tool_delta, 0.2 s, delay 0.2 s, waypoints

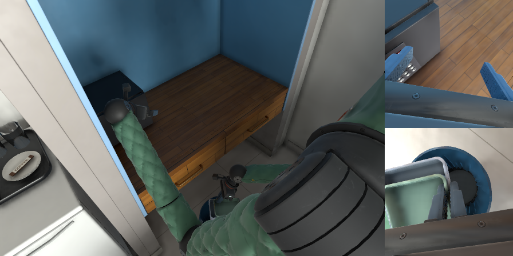R 52 1147 563, -44 88 -17, -4 17 98, 7. L -257 644 726, 12 65 75, 96 10 -25, 110. Camera 1519, -5 73 68, 100 7 0

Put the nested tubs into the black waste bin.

R491497541499498481493 L501500500500500500500
